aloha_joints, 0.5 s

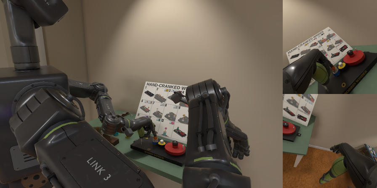R joints 41 76 -29 125 64 -79 42, 430 -332 968, -1 0 -100, 100 1 -1, 96, tips 15 -12 123, 21 106 124, 4 106 125, -13 107 122, -28 104 102. L joints 73 25 -109 122 -9 -97 111, 471 32 871, 59 -6 -80, -81 -4 -59, 0, tips 21 -44 81, 16 -54 126, 6 -43 75, -10 -40 66, -23 -39 59. Torso joints 377. Base. Camera 18 -589 1264, 52 82 -24, 85 -53 -1
[1.268, 0.435, -1.910, 2.128, -0.161, -1.691, 1.933, 0.00, 0.021, -0.044, 0.081, 0.016, -0.054, 0.126, 0.006, -0.043, 0.075, -0.010, -0.040, 0.066, -0.023, -0.039, 0.059, 0.715, 1.319, -0.502, 2.185, 1.119, -1.385, 0.726, 1.00, 0.015, -0.012, 0.123, 0.021, 0.106, 0.124, 0.004, 0.106, 0.125, -0.013, 0.107, 0.122, -0.028, 0.104, 0.102, 0.377, 0.000, 0.000, 0.000]

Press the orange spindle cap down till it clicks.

[1.304, 0.450, -1.848, 2.161, -0.080, -1.697, 1.876, 0.00, 0.021, -0.044, 0.081, 0.018, -0.040, 0.121, 0.006, -0.043, 0.074, -0.010, -0.040, 0.066, -0.022, -0.039, 0.059, 0.715, 1.321, -0.500, 2.186, 1.121, -1.384, 0.727, 1.00, 0.015, -0.012, 0.123, 0.021, 0.106, 0.124, 0.004, 0.106, 0.125, -0.013, 0.107, 0.122, -0.028, 0.104, 0.102, 0.376, 0.000, 0.000, 0.000]
